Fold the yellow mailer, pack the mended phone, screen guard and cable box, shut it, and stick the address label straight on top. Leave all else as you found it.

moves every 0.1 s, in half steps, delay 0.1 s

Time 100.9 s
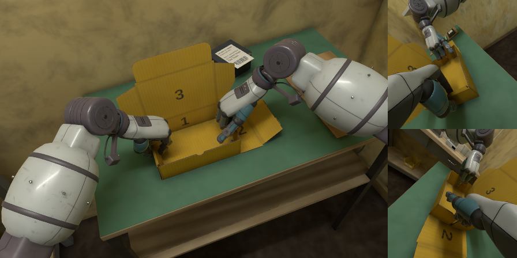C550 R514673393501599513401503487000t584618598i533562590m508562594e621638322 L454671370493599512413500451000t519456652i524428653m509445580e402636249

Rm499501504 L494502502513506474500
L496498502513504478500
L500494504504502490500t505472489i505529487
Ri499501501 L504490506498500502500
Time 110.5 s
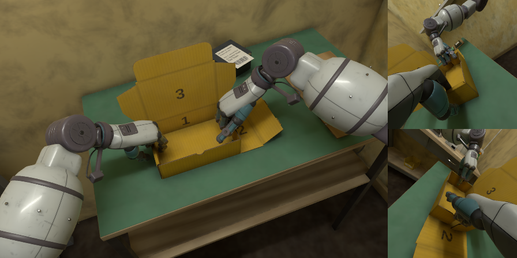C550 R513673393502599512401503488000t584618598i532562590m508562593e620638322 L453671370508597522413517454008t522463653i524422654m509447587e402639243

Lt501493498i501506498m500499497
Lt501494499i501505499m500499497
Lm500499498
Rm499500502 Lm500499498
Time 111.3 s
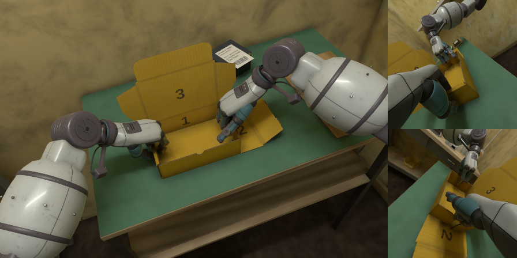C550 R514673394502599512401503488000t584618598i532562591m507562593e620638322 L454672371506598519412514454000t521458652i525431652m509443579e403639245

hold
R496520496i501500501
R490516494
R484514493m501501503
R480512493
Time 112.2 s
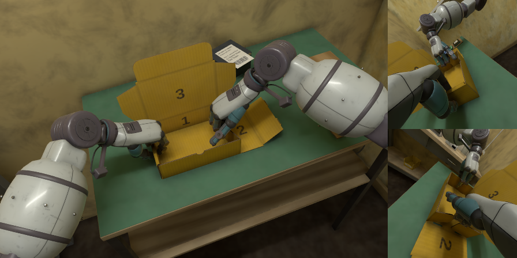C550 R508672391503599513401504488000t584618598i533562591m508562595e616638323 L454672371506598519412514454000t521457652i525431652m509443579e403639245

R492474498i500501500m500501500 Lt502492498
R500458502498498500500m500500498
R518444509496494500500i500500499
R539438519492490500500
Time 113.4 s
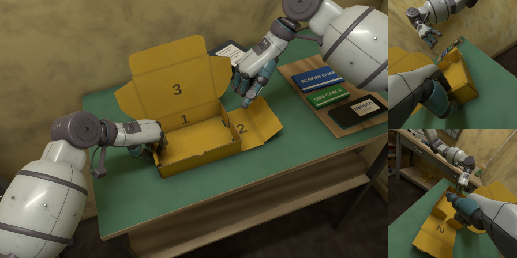C550 R526648398500600501405500470000t584618598i533562591m508563594e621624332 L454672371506598520412514454000t521457652i525432653m509443578e403638245

hold
R500504502
Rt503496503i499498506
Rt514470520i498498532m500498500
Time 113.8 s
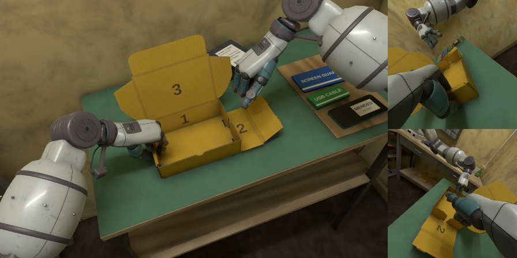C550 R526648398500600500405500470000t584617599i532561592m508563594e621624332 L454672371506598519412514454000t521457652i525432653m509443578e403638245

Rt505432543i496520557m500495499
Rt469400551i493558555m501494500
Rt430401537i492569529m501494499
Rt434429514i493548505
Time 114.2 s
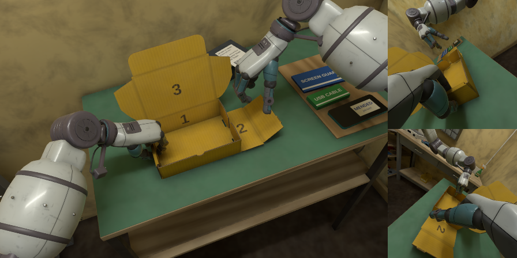C550 R526648398500600500405500470040t564523654i525610656m508556594e621624332 L454672371506598519412514454000t521457652i525432653m509443578e403638245

Rt465464499i496519497
Rt487484496
Rt493499499
R502506504498500502500t494505500i500497501
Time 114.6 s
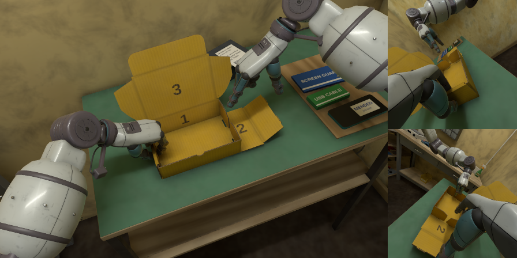C550 R526648398500600500405500470084t525487652i521629653m509555593e621624332 L454672371506598519412514454000t521457652i525432653m509443578e403638245

R510512506498500504500t497510501i500494502
R514516506498500508500t499512501i500491502
R516516509498500510500i500489501
R516514509498500510500t500506500i500489500
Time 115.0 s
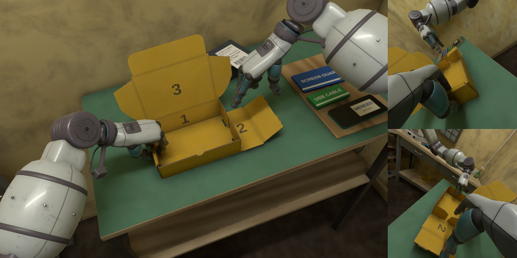C550 R528650399495600499405495469067t522500655i522619655m509555593e622626330 L454672371506598519412514454000t521457652i525432653m509443578e403639245

R514516508496500508500i500491499
R514518506496500508500t500501498i500491500
R514520508498500508500t500504499i500491497
R518524509498500510500t499508500i500490492
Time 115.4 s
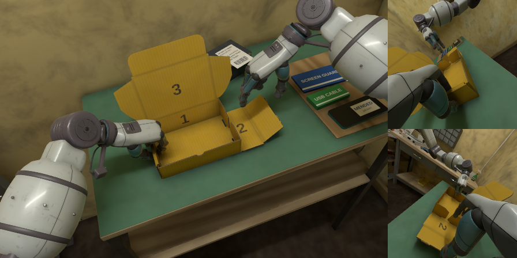C550 R531653400489599497405488470056t522504653i522606654m509555593e624628328 L454672371506598519412514454000t521457652i525432653m509443578e403638245

R518526509496500510500t500509499i502490486
R518528509496500510500t500510493i503491483
R516526509498500510500t502511486i502496492
R514528506498500510500t502511482i501497494
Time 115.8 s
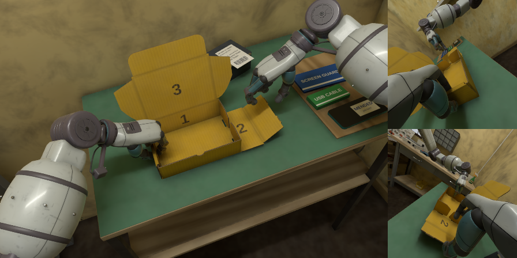C550 R534658402481598494407480470037t523517647i524593637m509555593e625631326 L454672371506598519412514454000t521457652i525432653m509443578e403638245

R512528506498500508500t501505489
R508526506498500504500t500503495i500499500
R504524504498500502500t500503500i500497499m500500499
R502526504498500502500t500500498i500500499m500499500
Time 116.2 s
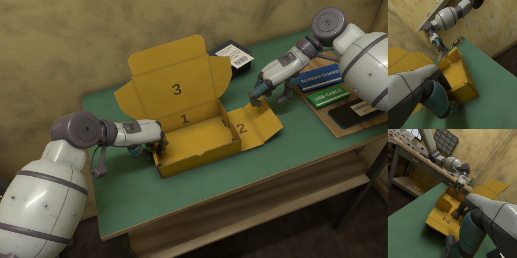C550 R536663402477597493408476470030t524523636i524592636m509555593e626634324 L454672371506598519412514454000t521457652i525432653m509443578e403638245

R502526504t500500501i500499499
R504526504500500502500t501500498i500501500
R504524502t500500498i500501500
R502522502m500501500
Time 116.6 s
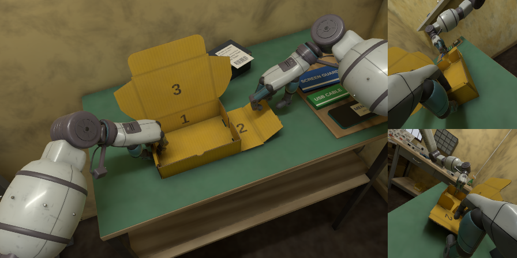C550 R537668402476597492408474470028t524524634i525592635m509554593e625635323 L454672371506598519412514454000t521457652i525432653m509443578e403639245

R500518504t500500499
R498516502
R498516502
R500518502
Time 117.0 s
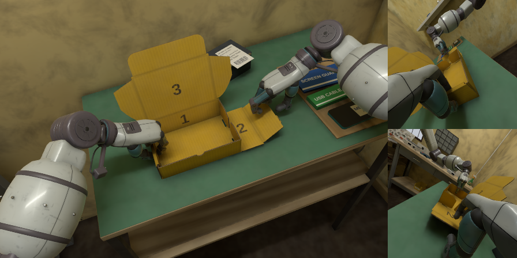C550 R537671403476597492408475470029t524524633i525592635m509555593e624636322 L454672371506598519412514454000t521457652i525432653m509443578e403638245

R500518502
R500514502 Lt502492498
hold
hold
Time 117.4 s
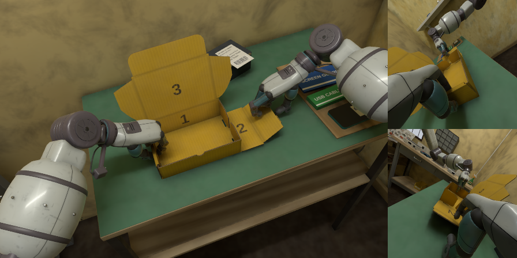C550 R537674403476597492408475470029t524524633i525592635m509555593e624637322 L454672371506598519412514454000t521457652i525432653m509443578e403638245

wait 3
R500502500
hold
hold
R498504500
R492520494
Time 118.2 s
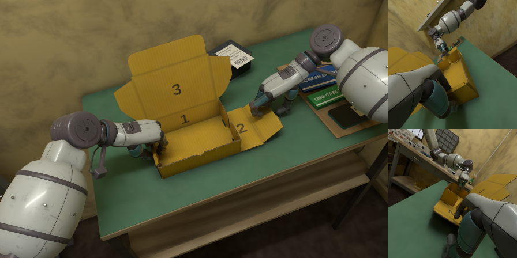C550 R537674402476597492408475470029t524524633i525592635m509555593e624637322 L454672371506598519412514454000t521457652i525432653m509443578e403638245

R486534488500502498500
R476530485
R468514489500500502500
R462506491
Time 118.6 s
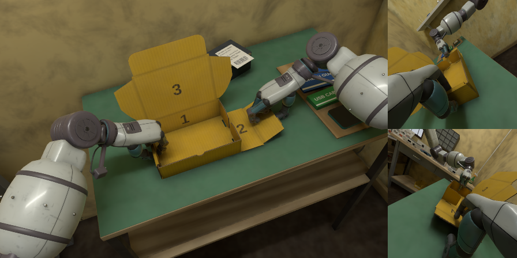C550 R534678400476597493408475471029t524524633i525592635m509555593e623640320 L454672371506598519412514454000t521457652i525432653m509443578e403638245

R464500491
R470476491e496494506
R476452493e504488510
R472442495498502504500e498490510
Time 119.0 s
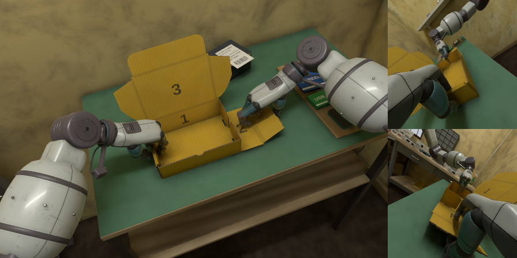C550 R527675397475597493408474471029t524524633i525592635m509555593e621639321 L454672371506598519412514454000t521457652i525432653m509443578e403638245

R466452493496502506500
R456456491498504506500
R450460488500508498500
R442474486507510470500
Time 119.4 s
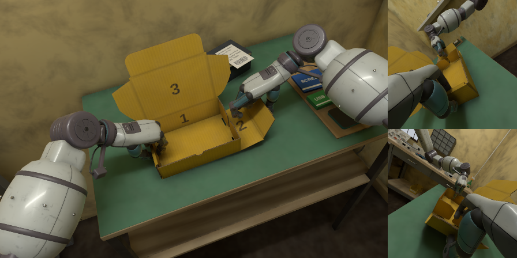C550 R520664396472596492408471473030t524524634i525592635m509555593e619639322 L453672371506598519412515454000t522457652i525432653m509443577e402639245

R437488484514508444500
R429494482516508433500m500499500
R427496482516508435500t500502499
R421496481516510450500
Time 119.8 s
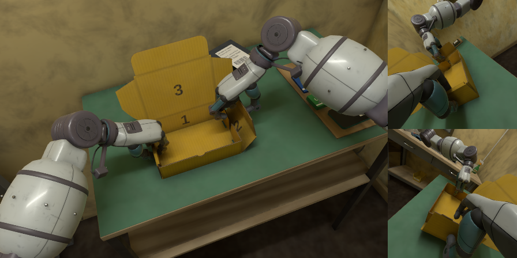C550 R509661393510600502403510479030t524523634i525592635m509555593e608627332 L454672371506598519412514454000t521458652i525432653m509443578e403638245

R417498481515514468500 Lt503492498
R423506483512514486500
R430514486512514500500t500503498 Lt501492498
R442534486510512506500t500506496
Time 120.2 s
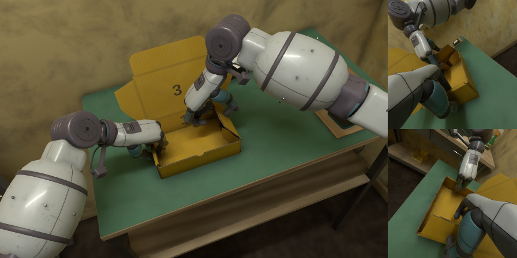C550 R495660389530595510405531489034t524519636i525592635m508555594e595624335 L453672371505598519412514454000t521458652i525432653m509443578e402638245

R454552488510510506500 L502518500
R476558497506506500500t500503498
R492558500504502496500
R498546502502500502500
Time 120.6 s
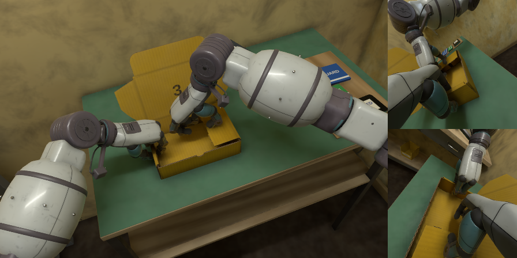C550 R487669387529595513405530497026t524527631i525592635m509554593e591629332 L453672371506598519412514454000t521458652i525432653m509443578e402638245

R502540504500498510500t501499501
R502530504497498516500t501498502
R502528504497498520500
R502522504497498520500t501499502
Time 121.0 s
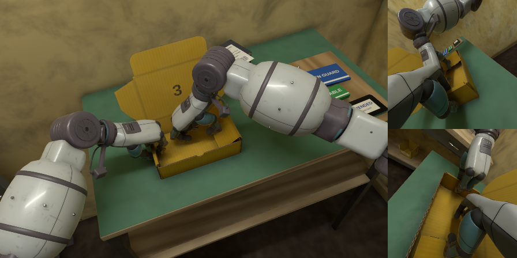C550 R486675387523596513403524496027t524526632i525592635m509554593e594634329 L453672371506598519412514454000t521458652i525432653m509443578e402638245

R506522502497498520500t500499501
R510516504499498522500
R512512504499496520500
R510506506500498514500t500499500
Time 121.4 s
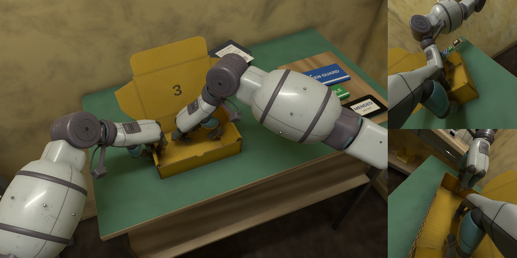C550 R486678387509599513401510494028t524525633i525592635m509554593e600639325 L453672371506598519412514454000t521458652i525432653m509443578e402639245

R504502504 Lt502491498
R494484502498500506500t500498501
R486462498498498510500e504492506
R488442498497498520500
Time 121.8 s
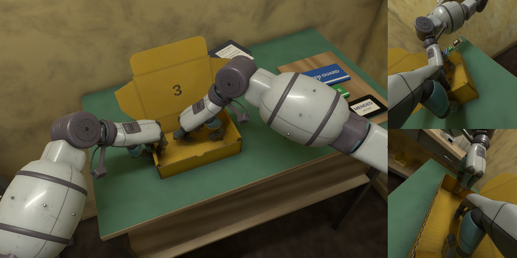C550 R486676387503599512400504493028t525525633i525592635m509554593e601639325 L453672371506598519412514454000t521458652i525432653m509443578e402638245

R500436498497496528500
R524440503495492526500
R548440508495490520500
R564436512495488518500t500499499
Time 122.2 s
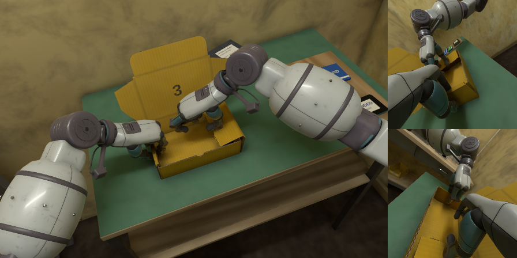C550 R487663387487599510401488489029t524524634i525592635m509554593e608639324 L453672371506598519412514454000t521458652i525432653m509443578e402638245

R570432510493486518500
R570434510493486518500
R564438510493488516500t500501500
R554448510494490514500
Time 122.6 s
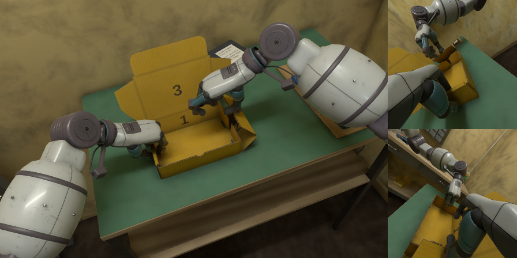C550 R500648388474596506405475481030t524523633i525592635m509554593e618637324 L453672371506598519412514454000t521458652i525432653m509443578e402638245

R544456509494490512500
R526476505
R510492504
hold
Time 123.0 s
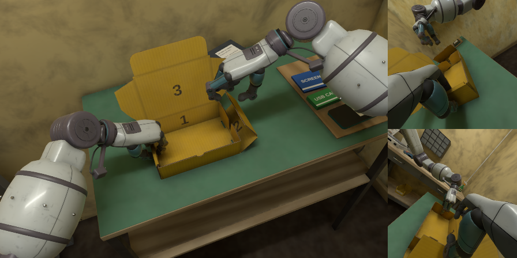C550 R508640389467594501408468477029t524524633i525592635m509554593e621635324 L453672371506598519412514454000t521458652i525432653m509443578e402638245

hold
Rt500499501i500501502
Rt500494510i498509512
Rt500481518i497522518
Rt498469517i497529515
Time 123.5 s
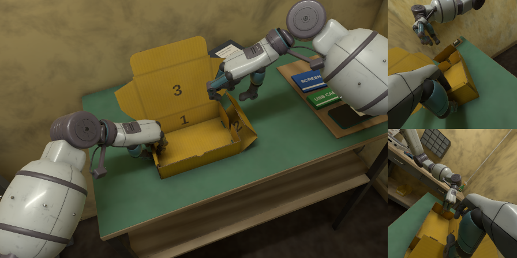C550 R508640389467595501408469477035t524521639i523598643m509554593e621635324 L453672371506598519412514454000t521458652i525432653m509443578e402638245

Rt500470509i499523506
Rt499482502
Rt499493499i501506499
Rt498497499
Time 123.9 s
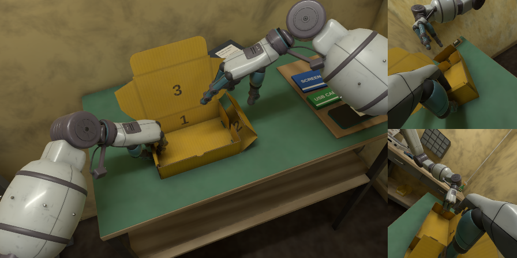C550 R508640389467595501408469477081t523488653i521626653m509554593e621635324 L453672371506598519412514454000t521458652i525432653m509443578e402638245

hold
Rt499505501i500492502
R506504504500500504500t499510501i499488502
R514508506500498510500t499513501i499486501
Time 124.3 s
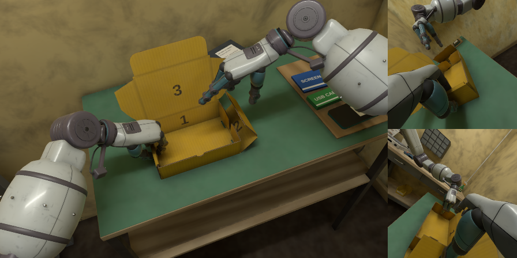C550 R508640389467594501408468477080t522489652i522625654m509554593e621636324 L453672371506598519412514454000t521458652i525432653m509443578e402638245

R518510509498498512500t500512500i500488500
R516508509498498512500t500511500i500489500
R516508507498498512500t500511500i500490500
R518510507498500512500t500511500i500489500
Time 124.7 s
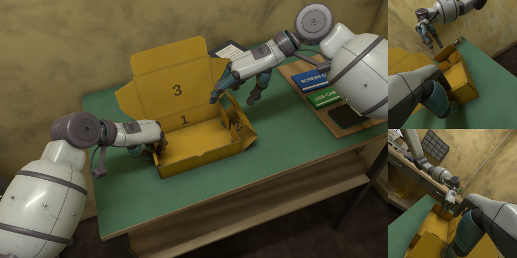C550 R511642390459591500411461476056t522505653i521609655m509554593e623639321 L453672371506598519412514454000t521458652i525432653m509443578e402638245

R522510509497498516500t500511500i500489500
R526512511497498518500t500511500i500489500
R526514511497498518500t500511500i501490500
R526514511497498518500t500509500i501495500
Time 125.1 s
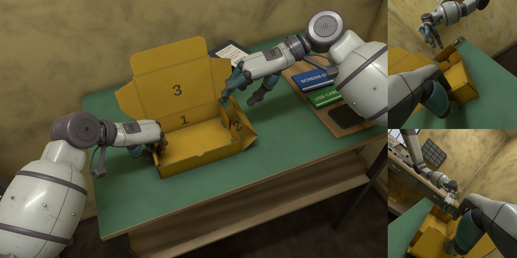C550 R515643391449586498417450476036t521518653i521595655m509554593e625643316 L453672371506598519412514454000t521458652i525432653m509443578e402638245

R526514511497498520500t500498500i500499500
R526514511497498520500t501506499i501491499m500500498
R526514511497498518500t500499500i500499500m500501500
R524514509497496518500t500504500i500499500
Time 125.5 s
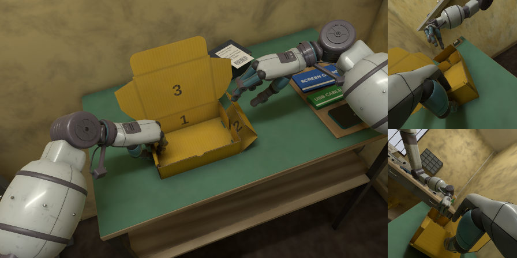C550 R520645393438578496425439475027t522524653i522588654m509554592e625647312 L453672371506598519412514454000t521458652i525432653m509443578e402638245

R524516509497496518500t500507499i500494499m500501500e500510490
R524516511497498516500t501518497i502483497m500500496
R522516511498498514500t499500500i500501500m500500501
R516520507496498514500t499495501 Lt503491498
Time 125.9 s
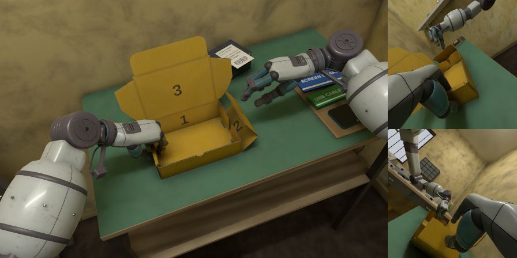C550 R525648394429570493434429475012t522535651i524579653m509555590e624649310 L453672371506598519412514454000t521458652i525432653m509443578e402639245

R510524506498498512500t499491502m500500502
R508526504498498510500m500500501
R508524506498500508500
R508524504498500508500
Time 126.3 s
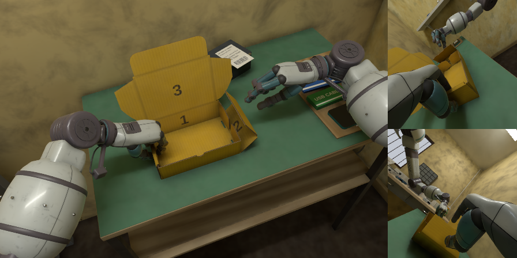C550 R527652395423563491441423475025t521526653i522589654m509555593e622652309 L453672371506598519412514454000t521458652i525432653m509443578e402639245

R504522504500498506500
R500522502
R496518502
R496518500
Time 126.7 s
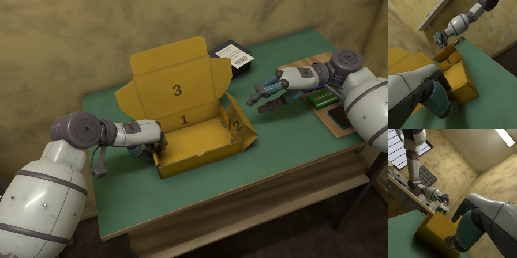C550 R528656395421560490444421475025t521526653i522589654m509555593e620653308 L453672371506598519412514454000t521458652i525432653m509443578e402639245

R496518500
R496518502
hold
R498504502
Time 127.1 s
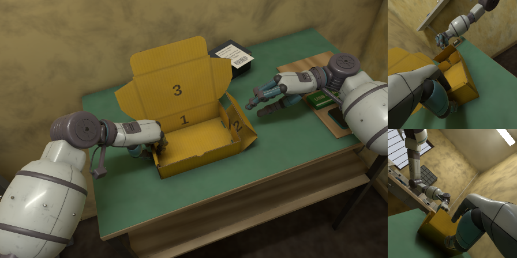C550 R527659395421560490443421475025t521526653i522589654m509555593e619653308 L453672371506598519412514454000t521458652i525432653m509443578e402639245

hold
hold
Re516492503
Re534480509
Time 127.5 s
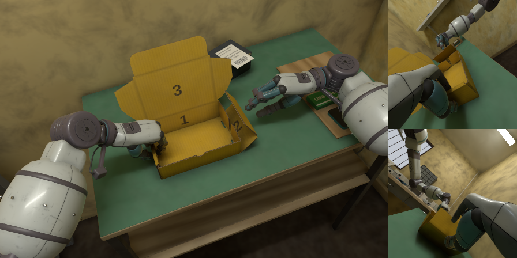C550 R527659395421560490443421475025t521526653i522589654m509555593e620653308 L453672371506598519412514454000t521458652i525432653m509443578e402639245

Re546470516
Re548466516
Re545466518
Re543464517
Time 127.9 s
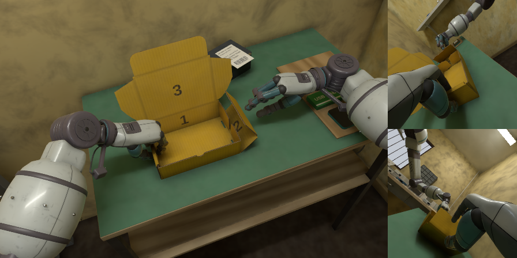C550 R527659395421560490443422475025t521526653i522589654m509555593e630646311 L453672371506598519412514454000t521458652i525432653m509443578e402638245

Re539462519
Re535462517 Li500501499
R502502502
hold
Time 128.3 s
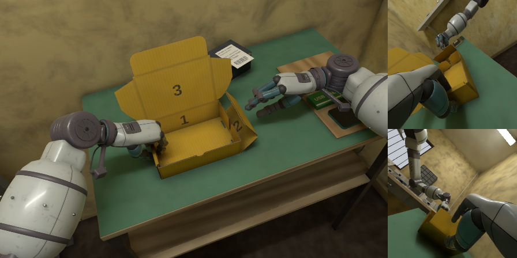C550 R527659395421560490443422475025t521526653i522589654m509555593e636639315 L453672371506598519412514454000t521458652i525432652m509443578e402638245

Li500501500
hold
hold
R484514499
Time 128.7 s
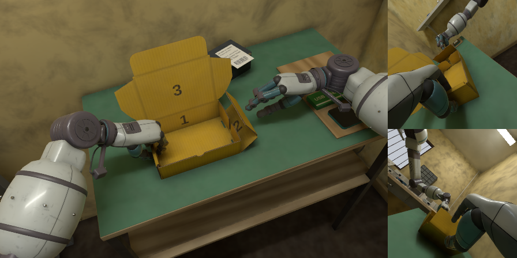C550 R528659395421560490443422475025t521526653i522589654m509555593e636639315 L453672371506598519412514454000t521458652i525431653m509443578e402639245

R468526495
R460532491498500500500e478512499
R460524491e482508499
R462512491e486506500
